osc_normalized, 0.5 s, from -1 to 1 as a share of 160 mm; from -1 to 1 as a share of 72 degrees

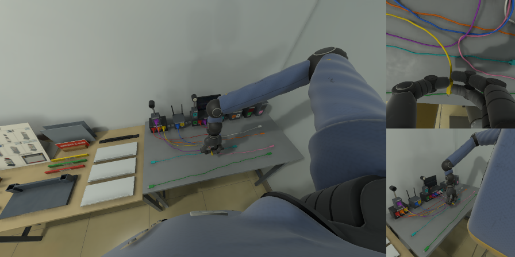R 526 -230 852, -4 -3 -100, 4 -100 3, 1, tips 0 -13 158, 15 9 160, -15 12 160. Base. Head -12 50. Camera 132 -22 1618, 62 -13 -77, -21 -98 0

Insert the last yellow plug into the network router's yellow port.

[0.258, 0.188, 0.026, -0.028, 0.008, -0.510, 1.00, 0.000, 0.000, 0.000, 0.000, 0.000, 0.000, 0.000, 0.000, 0.000, 0.000, 0.000, 0.000, 0.000, 0.000]
